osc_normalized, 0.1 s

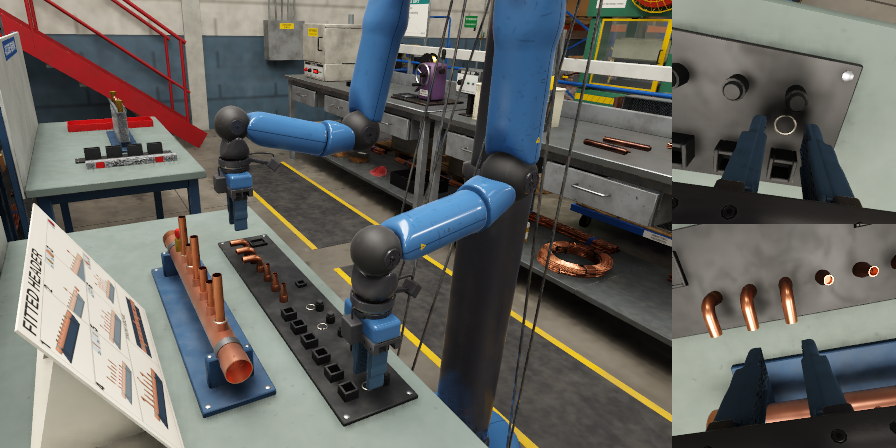R 459 -173 129, 0 0 -100, -9 100 0, 32. L 345 288 24, 0 0 -100, -9 100 0, 32. Base. Camera 647 860 555, -36 -85 -38, -93 38 2

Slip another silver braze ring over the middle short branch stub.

[0.000, 0.000, 0.000, 0.000, 0.000, 0.000, 0.31, 0.003, 0.003, -0.006, 0.000, 0.000, 0.000, 0.31, 0.000, 0.000, 0.000]
